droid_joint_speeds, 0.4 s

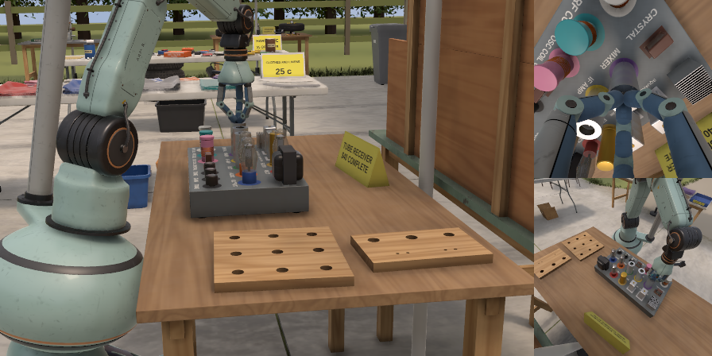R joints -31 12 93 -6 65 42, 403 237 163, -1 1 -100, 99 -17 -1, 1, tips 0 -8 144, 6 5 145, -8 6 146. Torso joints 148. Base. Camera -422 -1279 459, 50 83 -26, 85 -52 -2

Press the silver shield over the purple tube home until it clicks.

[0.00, -0.02, -0.01, 0.00, 0.03, 0.00, 1.00, 0.000, 0.020, -0.012, -0.028, -0.014, -0.019, 0.028, -0.014, -0.018, 0.000, 0.000, 0.000, 0.000]
